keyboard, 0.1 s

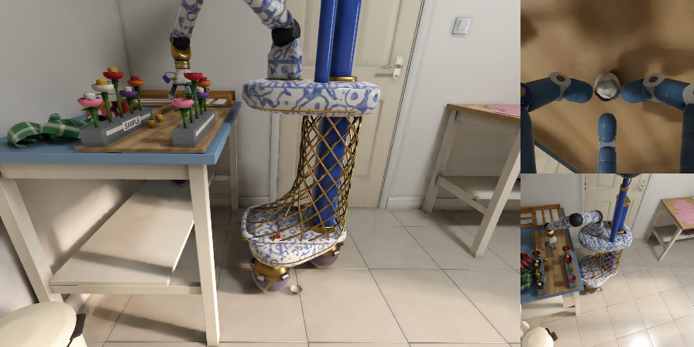R -308 164 1093, 0 100 0, -50 0 87, 30, tips 0 -23 132, 20 11 133, -20 12 132. Base. Camera 1015, 0 39 92, 100 -1 0

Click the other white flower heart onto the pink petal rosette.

> f5 x1
